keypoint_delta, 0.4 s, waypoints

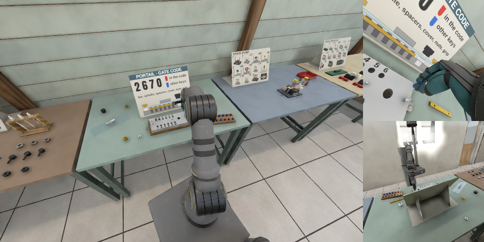R 14 590 665, 0 100 0, -7 0 100, 5, tips 13 29 105, 20 46 105, 6 49 106. Base. Camera 688, 0 74 68, 100 0 0

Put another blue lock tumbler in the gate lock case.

R383505461504501506499501496t500504499i499500499m500497498
